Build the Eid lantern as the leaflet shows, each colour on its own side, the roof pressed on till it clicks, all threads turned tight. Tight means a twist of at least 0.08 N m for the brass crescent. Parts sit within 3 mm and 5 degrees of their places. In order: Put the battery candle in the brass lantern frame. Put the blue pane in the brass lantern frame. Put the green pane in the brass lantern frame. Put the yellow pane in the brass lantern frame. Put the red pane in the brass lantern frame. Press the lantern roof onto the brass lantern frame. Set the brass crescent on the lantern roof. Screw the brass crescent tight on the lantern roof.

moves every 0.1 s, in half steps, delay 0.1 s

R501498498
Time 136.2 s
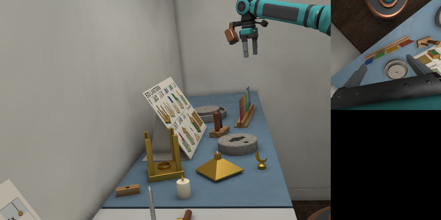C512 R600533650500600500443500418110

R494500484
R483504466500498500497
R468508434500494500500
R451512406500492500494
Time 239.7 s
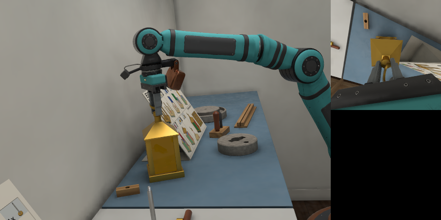C512 R485559510500600500460500592026

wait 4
R504496499500494500524
R506496500500482500500
R506496500500448500500
R504498499500410500500
R502498501500378500500
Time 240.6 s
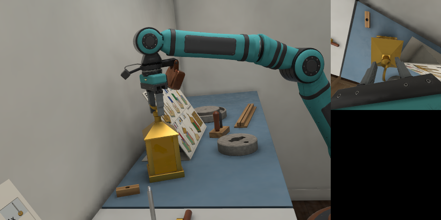C512 R485559510500600500456500590050

R502498501500360500500
R502498501500352500500
R504496501500348500500
R504496501500348500500
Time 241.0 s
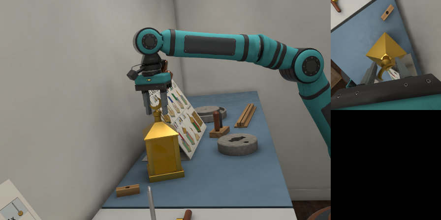C512 R485559510500600500411500546050

R504496501500348500500
R504496501499348502500
R502498499499346502500
R502496499499346502500
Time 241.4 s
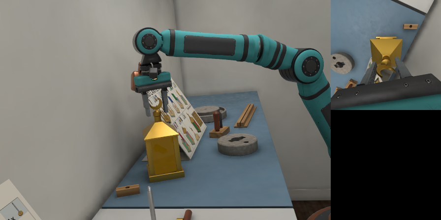C512 R485559510501600500410501456050

R504498501500346500500
R504498501500348500500
R504498501500348500500
R504496501500348500500
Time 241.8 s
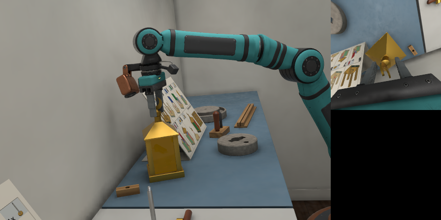C512 R485559509500600500473500404050

R502496501500348500500
R502496501498348499500
R502496501498348499500
R504496501498346499500
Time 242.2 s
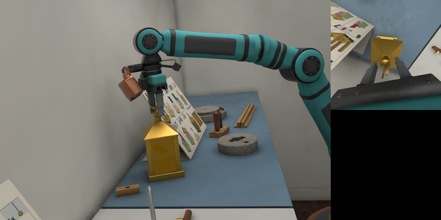C512 R485559509500600501553500415050

R504496501500346500500
R504496501500346500500
R502498501500348500500
R502498501500348500500
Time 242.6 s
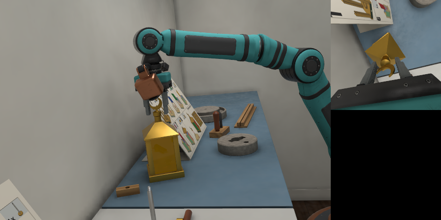C512 R485559510500600500596500473050

R502498501500348500500
R504496501500348500500
R504496499500348500500
R504496499500348500500
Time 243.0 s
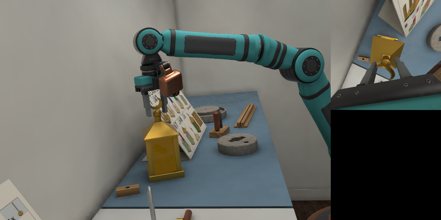C512 R485559510500600500579500561050

R502498499500354500500
R502498501500392500500
hold
R504496501
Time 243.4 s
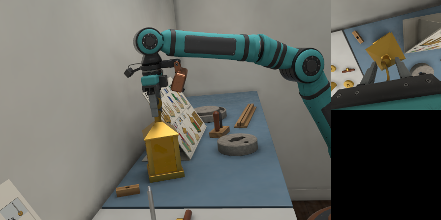C512 R485559509500600500512500599050

R504496501500494500460
R504496501500498500460
R504496501500500500460
R502496501500500500474
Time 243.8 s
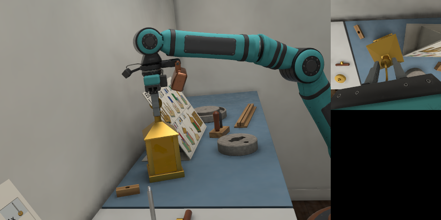C512 R485559510500600500502500600026

hold
hold
R502496499500546500500
R502498499500594500500
R502498499500634500500
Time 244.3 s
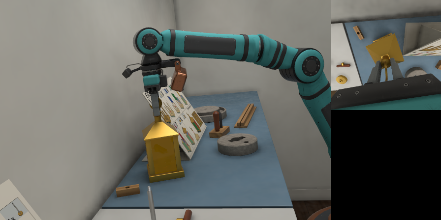C512 R485559510500600500511500599026

R502498501500648500500
R504498501500652500500
R504498501500652500500
R504498501500652500500
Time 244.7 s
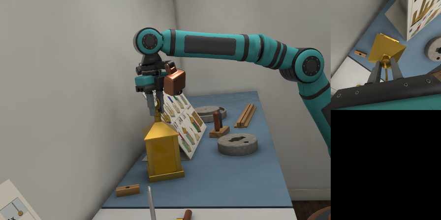C512 R485559509500600500572500570026

R504498501500652500500
R504498501500652500500
R504498501500652500500
R504498501500654500500
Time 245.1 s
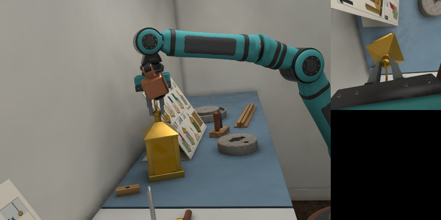C512 R485559509500600500600500494026

R504498501500654500500
R506498502500654500500
R506498502500652500500
R506498500500652500500
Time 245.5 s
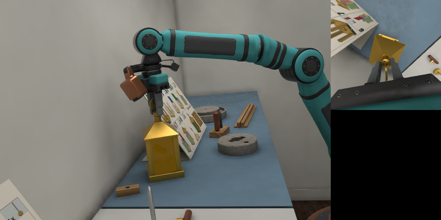C512 R485559509500600500562500422026

R506498500500652500500
R506498500500652500500
R506498500498652499500
R506498500498654499500
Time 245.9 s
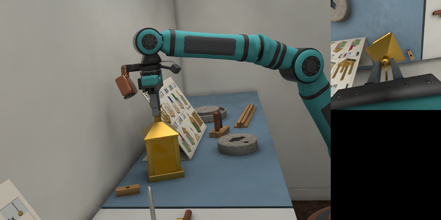C512 R485559510500600500474500404026

R506498500498648499500
R506498500500622500500
R504496499500590500500
R504496499500566500500
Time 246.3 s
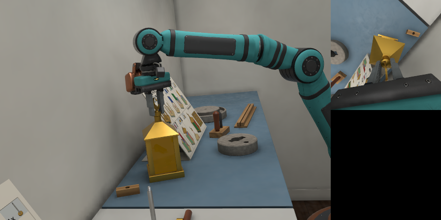C512 R485559510500600500414500449026

R504496499500554500500
R504496499500552500500
R505496497500554500500
R505496497500578500500
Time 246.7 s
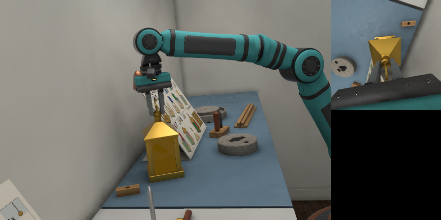C512 R485559510500600500403500474026

R505496497500608500500
R504498499500634500500
R504498499500646500500
R504498499500650500500
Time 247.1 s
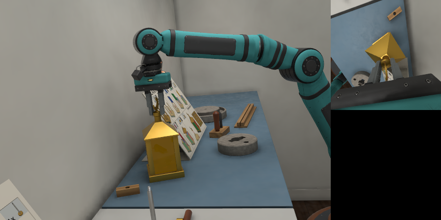C512 R485559510500600500403500525026

R504496499500646500500
R502496499500610500500
R502496499500566500500
hold
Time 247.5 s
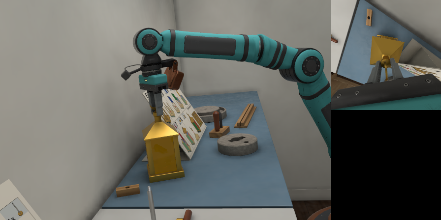C512 R485560510500600500449500586026

hold
hold
hold
R502496499499494502524
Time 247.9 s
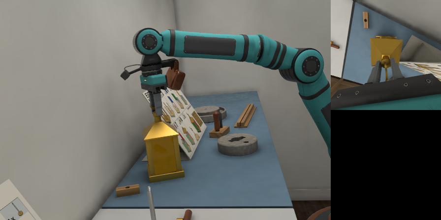C512 R485560510500600500460500592026

R502496499499482502500
R504496499500448500500
R504496501500410500500
R504498501500378500500
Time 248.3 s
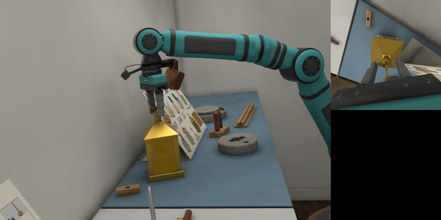C512 R485559509500600500447500585050

R504498501500360500500
R504498501500352500500
R504496501500348500500
R502496501500348500500
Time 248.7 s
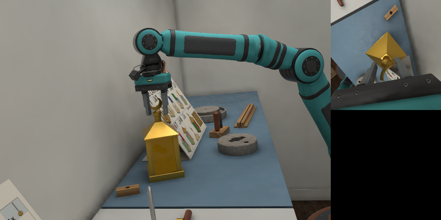C512 R485560509500600500407500536050

R502496501499348502500
R502496501499348502500
R504496501499348502500
R504496501500346500500
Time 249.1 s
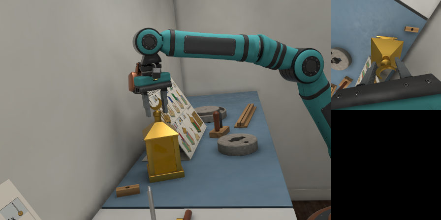C512 R485559509500600500416500446050

R504498501500346500500
R504498499500346500500
R504498501500348500500
R504496501500348500500
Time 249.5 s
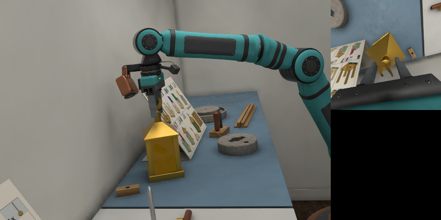C512 R485560509500600500484500401050

R502496501498348499500
R502496501498348499500
R502496501498348499500
R504496501500348500500
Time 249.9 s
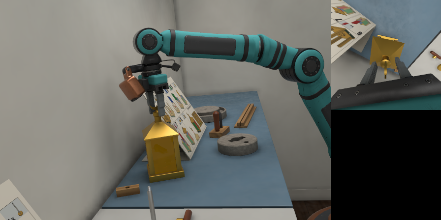C512 R485560509500600500562500421050

R504496501500346500500
R504498499500346500500
R502498501500346500500
R502498501500348500500
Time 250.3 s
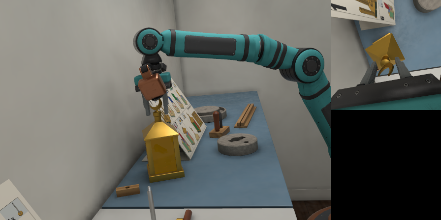C512 R485559509500600500600500493050

R502496501500348500500
R504496501500348500500
R504496499500348500500
R504496501500348500500
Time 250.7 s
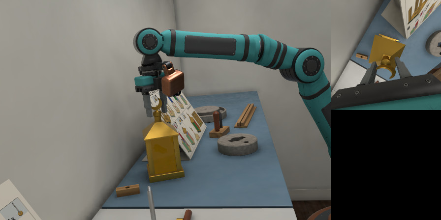C512 R485560510500600500572500569050

R502496501500354500500
R502498501500394500500
R502498501500438500500
hold
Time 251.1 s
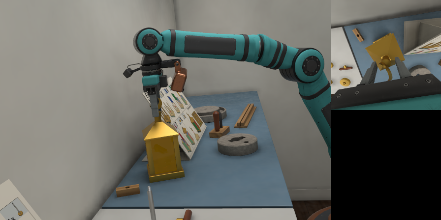C512 R485559510500600500508500600050

R504496499500494500460
R504496499500500500460
R504496499500500500460
R504496499500500500474
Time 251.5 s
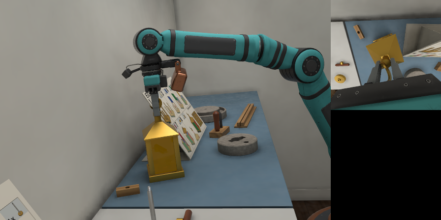C512 R485560510500600500502500600026

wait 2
R504496501500546500500
R504496501500594500500
R504496501500634500500
R504496499500648500500
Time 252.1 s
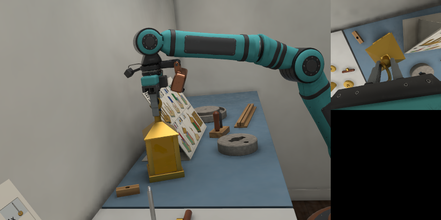C512 R485560510500600500529500596026

R504496499500650500500
R504496499500646500500
R504496499500622500500
R504496501500592500500
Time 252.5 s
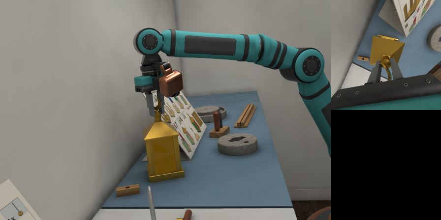C512 R485560509500600500589500545026

R504496501500566500500
R504496501500554500500
R504496501500550500500
R504496501500554500500
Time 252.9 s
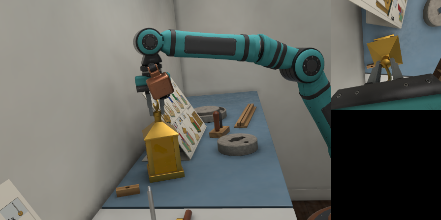C512 R485560509499600500600501508026

R504496501500578500500
R504496499500608500500
R504496499500634500500
R504496499498646499500
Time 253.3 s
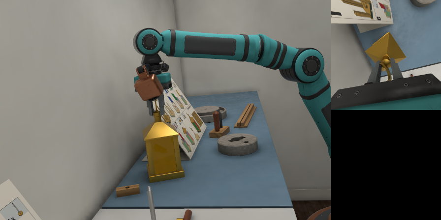C512 R485560509500600500593501464026

R504496499498650499500
R504496501500652500500
R506496502500652500500
R506496500500654500500
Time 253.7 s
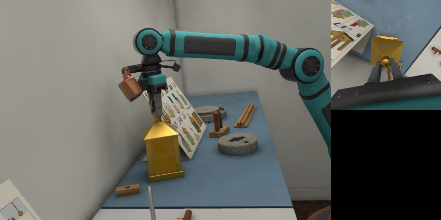C512 R485560510500600500547500412026

R506496500500654500500
R506496500500654500500
R504496499500652500500
R504496499500648500500
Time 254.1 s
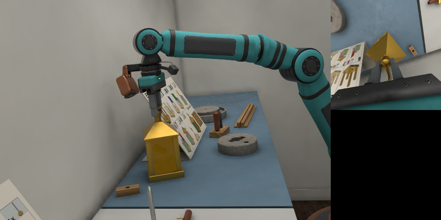C512 R485560510500600500456500410026

R504496499500624500500
R504496499500594500500
R504496499500568500500
R504496499500556500500
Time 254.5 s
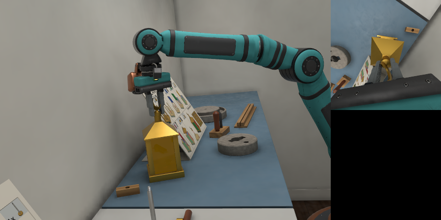C512 R485560510500600500410500456026

R504496499500552500500
R504496499500552500500
R504496499500574500500
R504496499500604500500
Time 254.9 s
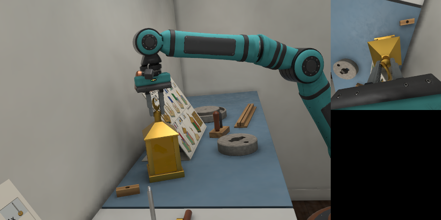C512 R485560510500600500401500485026

R504496499500632500500
R504496499500646500500
R504496499500650500500
R504496499500650500500
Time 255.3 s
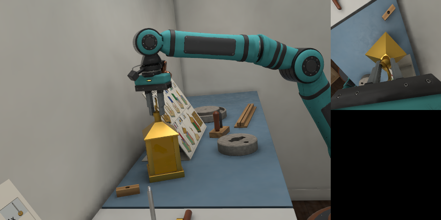C512 R485560510500600500409500542026

R504496499500616500500
R504496499500570500500
hold
hold
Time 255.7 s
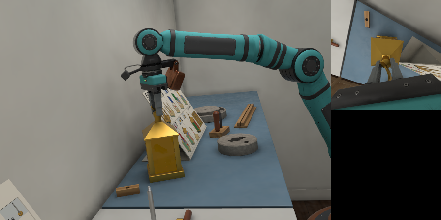C512 R485560510500600500458500591026

hold
hold
R504496499500494500524
R504496499500482500500
R504496499500450500500
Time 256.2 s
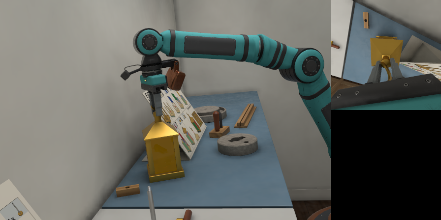C512 R485560510500600500460500592026

R502498501500414500500
R502498501500384500500
R502498501500366500500
R502496501499358502500
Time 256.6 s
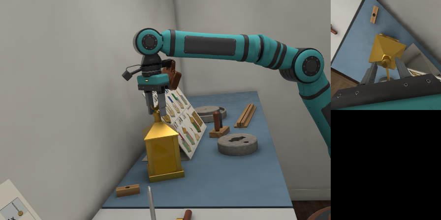C512 R485560509501600500429500571050

R504496501499354502500
R504496501499354502500
R504496501500354500500
R502498501500354500500
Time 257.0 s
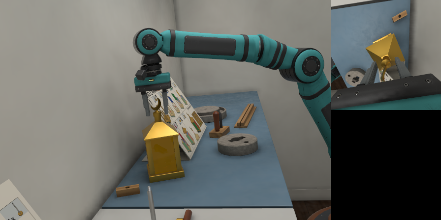C512 R485560509500600500400500500050

R502498501500352500500
R504498501499352502500
R504496501499352502500
R504496501499354502500
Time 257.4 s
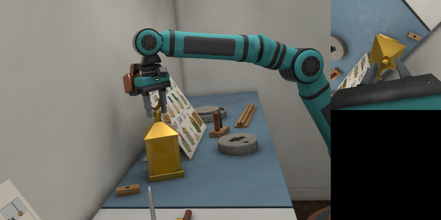C512 R485560509501600500424501435050

R502496501500354500500
R502498501500354500500
R504496501500354500500
R504496501500354500500
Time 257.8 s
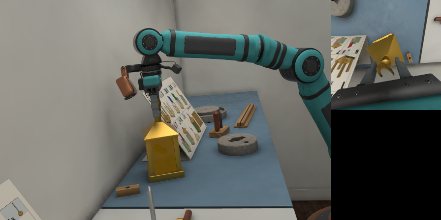C512 R485560509500600500503500400050

R504496501498352499500
R502496499498352499500
R502498501498360499500
R504498501500398500500
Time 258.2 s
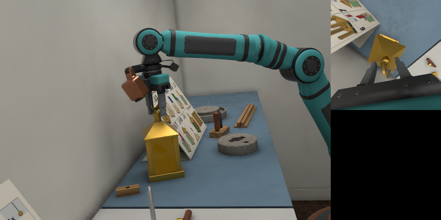C512 R485560510500600500574500433050

R504496501500442500500
hold
R502496499500494500460
R502498501500498500460
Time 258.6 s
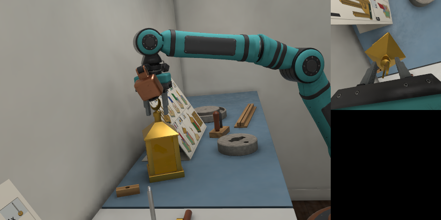C512 R485560510500600500596500472050

R504498501500500500463
hold
hold
hold
R504498501500544500500
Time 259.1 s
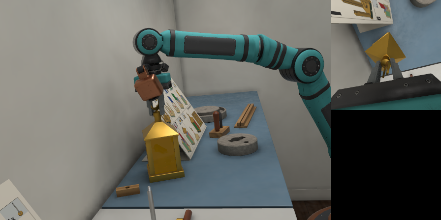C512 R485560509500600500596500473026

R504498499500590500500
R504498499500628500500
R504498499500642500500
R504498499500644500500
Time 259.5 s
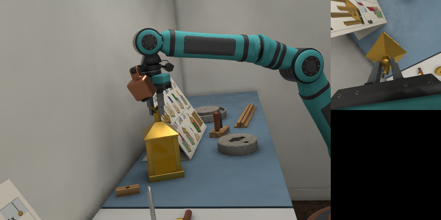C512 R485560509500600500581500441026

R504498501500646500500
R504498501500646500500
R506498500500648500500
R506498500500648500500
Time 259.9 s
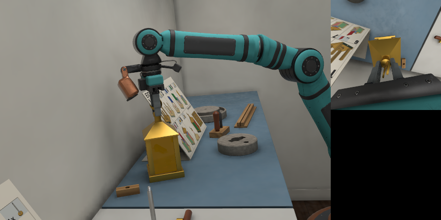C512 R485560510500600500525500403026

R504498499500648500500
R504498499500646500500
R504498499500646500500
R504498499500646500500
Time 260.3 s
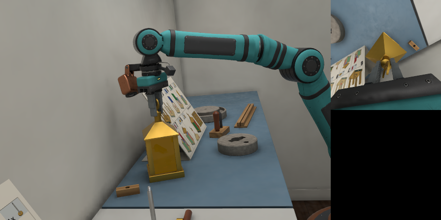C512 R485560510500600500440500420026

R504498499500648500500
R504498499500648500500
R504498499500648500500
R504498499500648500500
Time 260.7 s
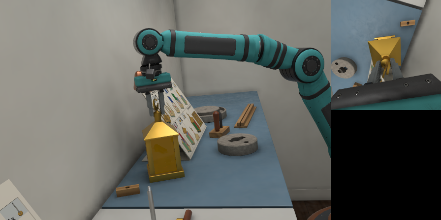C512 R485560510500600500401500487026

R504498499500644500500
R504498499500628500500
R504498499500608500500
R504498499500594500500
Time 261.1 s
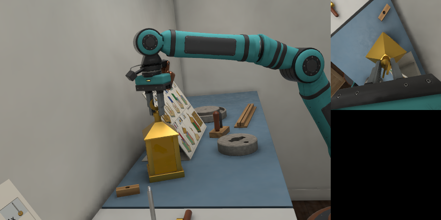C512 R485560510500600500420500560026

R504498499500582500500
R504498499500560500500
hold
R504496501500490500500
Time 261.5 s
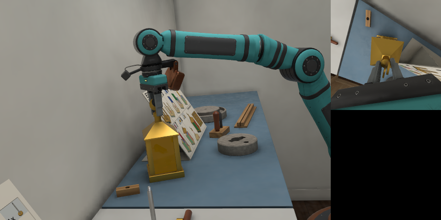C512 R485560510500600500455500589026

hold
hold
hold
hold
